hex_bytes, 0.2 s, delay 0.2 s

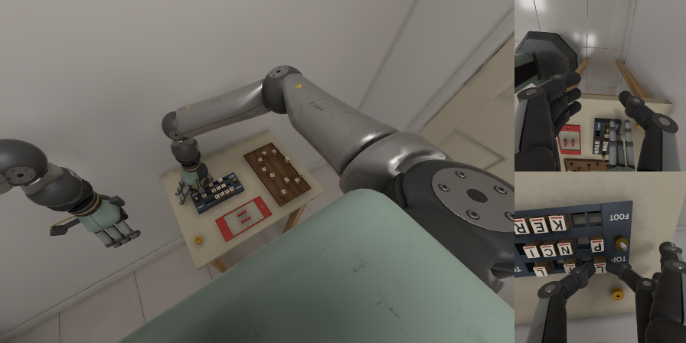R -221 653 363, -5 100 -2, -85 -5 -52, 10, tips 0 -15 144, 23 83 143, 0 13 146, -23 83 143. L -386 552 179, 0 100 0, -52 0 86, 52, tips 0 35 145, 23 -34 147, 0 -34 147, -23 -34 147. Base. Head -31 56. Camera 1500, 0 83 56, 100 0 0

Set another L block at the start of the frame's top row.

7FA7F9825805807802FFF8008008008008008008008008008008008007F87FB7FC800800800978800800800800800800800800800800800800800800800800800
